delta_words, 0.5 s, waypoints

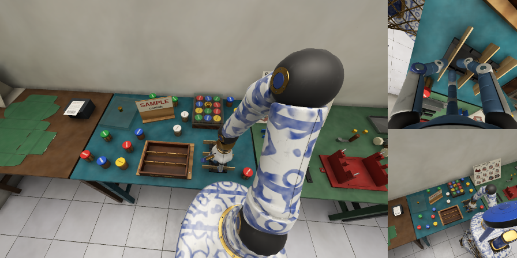R 120 721 315, -1 100 -1, 8 1 100, 19, tips 0 -18 146, 15 10 147, -15 9 147. Base. Camera 794, 0 81 58, 100 0 0

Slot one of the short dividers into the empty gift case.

R right 3 down 28 open 1i499500500m501501500 B500500500
